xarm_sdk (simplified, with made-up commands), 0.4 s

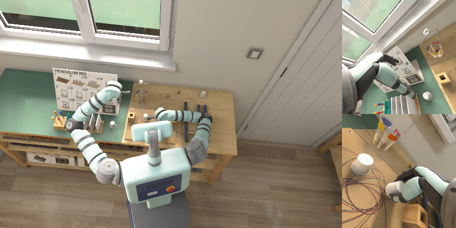R 498 -143 55, 0 0 -100, 94 -34 0, 31, tips 13 16 105, 20 59 106, 5 60 105. L 549 115 313, 0 0 -100, -100 0 0, 81, tips 13 10 103, 18 -89 104, 3 -90 105. Base. Camera -348 122 1486, 50 -20 -84, -27 -96 7
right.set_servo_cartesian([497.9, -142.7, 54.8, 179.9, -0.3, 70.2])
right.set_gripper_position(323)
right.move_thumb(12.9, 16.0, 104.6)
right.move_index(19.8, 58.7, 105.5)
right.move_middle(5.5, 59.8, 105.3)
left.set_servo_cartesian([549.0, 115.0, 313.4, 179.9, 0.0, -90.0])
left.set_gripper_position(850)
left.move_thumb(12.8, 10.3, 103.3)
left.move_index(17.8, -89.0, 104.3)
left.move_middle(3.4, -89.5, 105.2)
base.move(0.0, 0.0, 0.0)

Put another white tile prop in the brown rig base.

right.set_servo_cartesian([498.4, -142.2, 37.7, 179.9, -0.9, 70.2])
right.set_gripper_position(165)
right.move_thumb(13.9, 27.5, 102.7)
right.move_index(19.1, 53.3, 104.5)
right.move_middle(5.3, 53.1, 103.4)
left.set_servo_cartesian([548.8, 114.8, 313.5, 179.9, 0.1, -90.0])
base.move(0.0, -0.2, 0.0)
